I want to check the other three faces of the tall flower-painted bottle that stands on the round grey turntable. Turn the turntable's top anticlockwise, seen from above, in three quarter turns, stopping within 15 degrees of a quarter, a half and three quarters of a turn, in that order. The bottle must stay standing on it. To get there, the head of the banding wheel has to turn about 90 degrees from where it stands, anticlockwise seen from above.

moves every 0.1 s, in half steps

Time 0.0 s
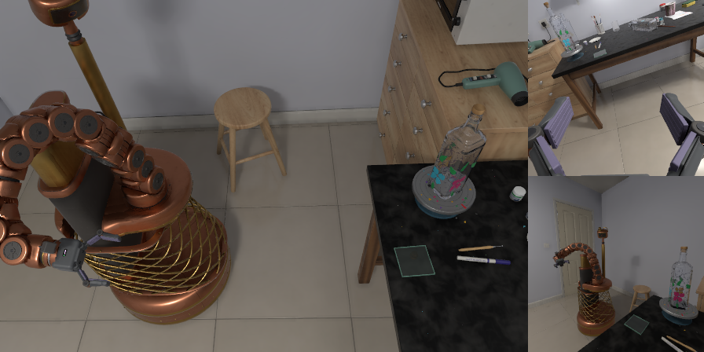C551 R395719367598514490487526404096e330679423

hold
R500496500
R500486500e500486500
R502472500e500472500
R502460500e500460500
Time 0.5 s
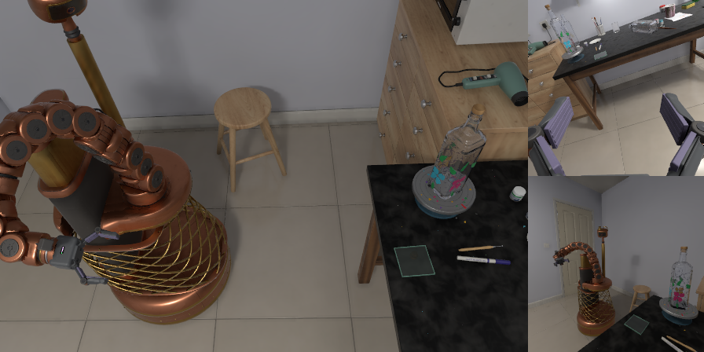C551 R395715367599514490487526404096e330676423

R500450500e502454502
R500450500e502452502
R500452500e500454502
R500456500e500456500
R500456500e500458500
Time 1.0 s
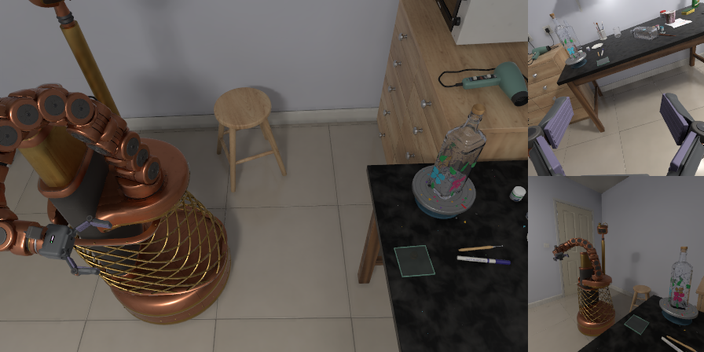C551 R395703367599514490487526404096e330664423

R500458500e500458500
R500458502e500458500
R500460500e500458500
R500460500e500458500
R500458500e500458500
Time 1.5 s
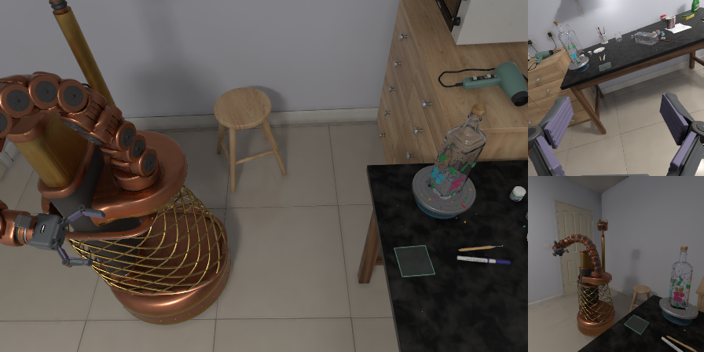C551 R395693367599514490487526404096e331653423

R500458500e500458500
R500462500e498460498
R500472500e497464495
R500484500
hold
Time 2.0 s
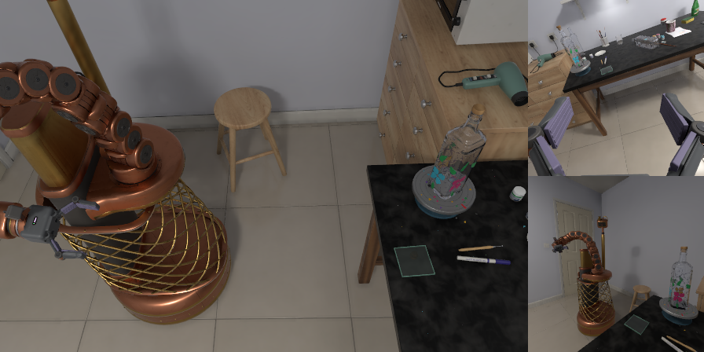C551 R394685367599514490487526404096e330644422

hold
hold
hold
R521504510500500502486
R543510520500500502473
R567516532497498504500
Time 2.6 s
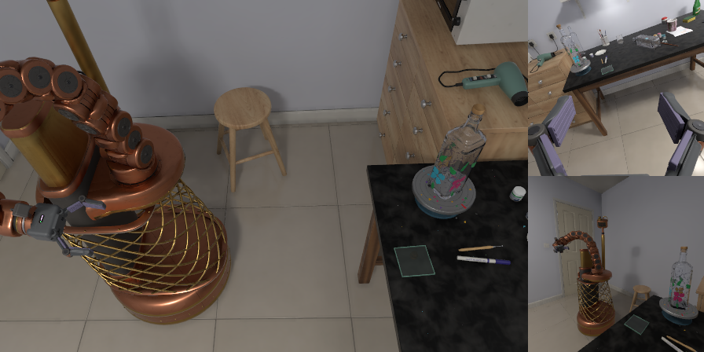C551 R397685368598515490487526404092e333644424

R579520536497498506466
R592520545497498506500
R597524546497498508469
R599524548497498508500e556492518
R599524546495498507474e556494516
